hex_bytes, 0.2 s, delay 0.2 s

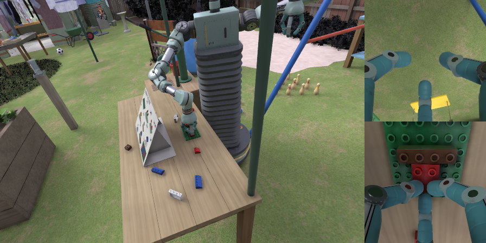R -70 767 900, 0 100 -1, 96 0 -29, 8, tips 0 -11 144, 9 6 144, -12 7 146. L 527 334 1100, 0 100 0, -45 0 89, 40, tips 0 28 147, 24 -14 147, -24 -14 147. Base. Camera 802, -10 60 79, 99 16 0

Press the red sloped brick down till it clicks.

7EB80C7BF800800800E9C800800800800800800800800800800800800800800800B83800800800800800800800800800800800800
